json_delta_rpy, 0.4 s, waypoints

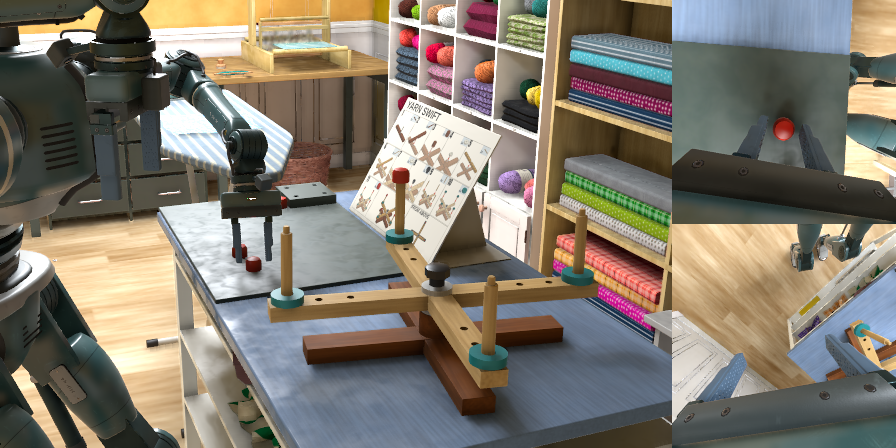R 353 -326 360, 0 0 -100, 0 100 0, 110. L 332 260 35, 12 -33 -94, -94 -35 1, 44. Base. Camera 744 -1241 634, -16 93 -33, 99 17 0

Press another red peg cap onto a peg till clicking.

{"right": {"position": {"x": -0.1, "y": 0.0, "z": -0.1}}, "left": {"position": {"x": 0.0, "y": 0.3, "z": -12.3}, "rotation": {"roll": 0.0, "pitch": -0.1, "yaw": 0.0}}, "base": {"forward": 0.0, "left": 0.1, "turn_left": 0.0}}
